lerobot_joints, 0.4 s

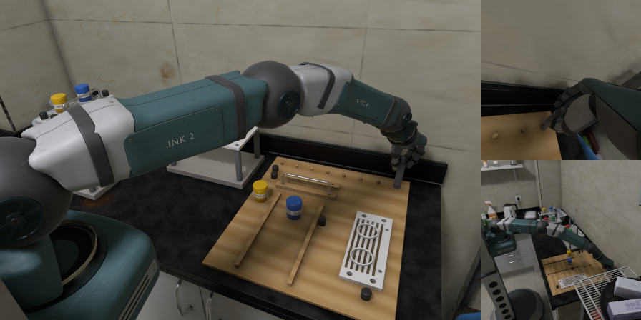R joints 41 82 36 20 14, 682 -511 85, 16 5 -99, 62 -79 6, 23, tips 15 28 124, 24 67 126, 7 65 125. Torso joints 712. Base. Camera -147 -313 601, 81 24 -53, 25 -97 -6
{"j1.pos": 41.0, "j2.pos": 81.7, "j3.pos": 36.4, "j4.pos": 20.4, "j5.pos": 13.7, "grip.pos": 24, "thumb_x.pos": 15.2, "thumb_y.pos": 28.1, "thumb_z.pos": 124.3, "index_x.pos": 23.7, "index_y.pos": 67.1, "index_z.pos": 125.6, "middle_x.pos": 6.6, "middle_y.pos": 65.2, "middle_z.pos": 125.3, "t1.pos": 712.0, "forward.pos": 0.0, "left.pos": 0.0, "turn_left.pos": 0.0}

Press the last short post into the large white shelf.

{"j1.pos": 41.0, "j2.pos": 81.8, "j3.pos": 36.4, "j4.pos": 20.2, "j5.pos": 13.7, "grip.pos": 13, "thumb_x.pos": 15.0, "thumb_y.pos": 34.5, "thumb_z.pos": 124.6, "index_x.pos": 21.7, "index_y.pos": 62.2, "index_z.pos": 125.6, "middle_x.pos": 4.5, "middle_y.pos": 60.9, "middle_z.pos": 124.5, "t1.pos": 712.0, "forward.pos": 0.0, "left.pos": 0.0, "turn_left.pos": 0.0}
